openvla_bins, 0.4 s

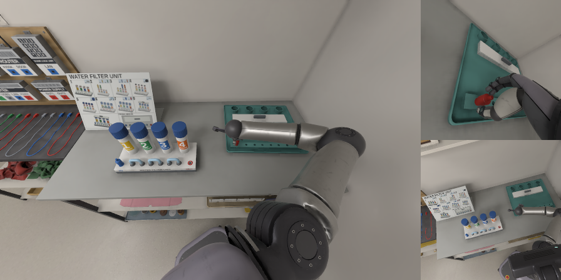R 135 2 706, 0 62 78, 59 -63 50, 33, tips 12 17 104, 19 62 105, 6 62 105, -8 34 56. Base. Head -31 52. Camera 612, 0 -62 -78

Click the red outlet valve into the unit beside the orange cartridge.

128 128 128 128 128 128 67 128 133 128 128 122 128 128 122 128 128 128 128 128 128 128 128 128
